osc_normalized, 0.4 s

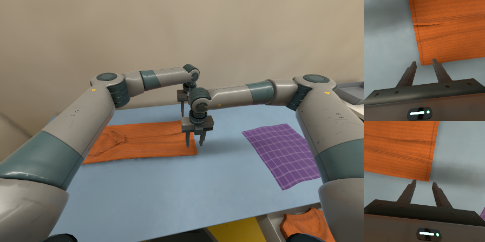R 483 -63 914, 0 0 -100, 10 -99 0, 55. L 695 -40 914, 0 0 -100, -10 99 0, 55. Base. Head 0 45. Camera 139 -2 1419, 70 0 -71, 0 -100 0

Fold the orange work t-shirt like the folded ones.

[0.022, 0.041, -0.076, 0.000, 0.000, 0.000, 0.14, 0.022, 0.046, -0.076, 0.000, 0.000, 0.000, 0.14, 0.000, 0.000, 0.000, 0.000, 0.000]
